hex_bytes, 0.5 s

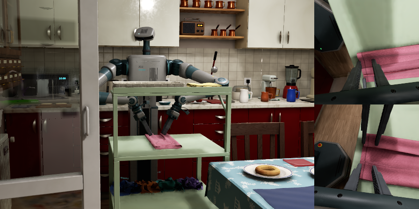R -48 478 2350, 45 89 10, 20 1 -98, 32. L 48 476 2369, -45 89 -8, 19 0 -98, 32. Base. Camera 1301, 0 12 99, 100 -1 0

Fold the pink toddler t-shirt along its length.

7D480483D800800800BFF81A80182C800800800BFF800800800
